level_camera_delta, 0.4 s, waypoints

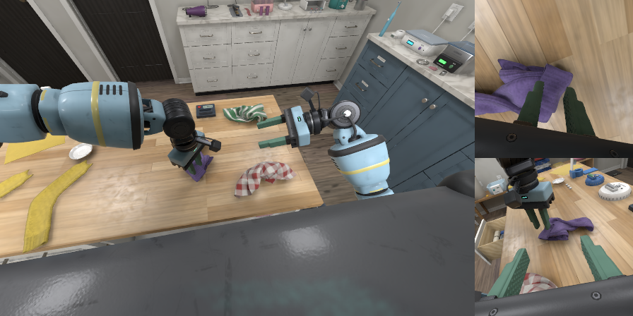R 73 363 340, -94 34 0, 1 2 100, 68. L -139 470 295, 0 100 1, -43 1 -90, 27. Base. Head -10 55. Camera 1380, 0 82 58, 100 0 0

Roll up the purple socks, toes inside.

R500501500500500500500 L515472532500500500504 B500500500
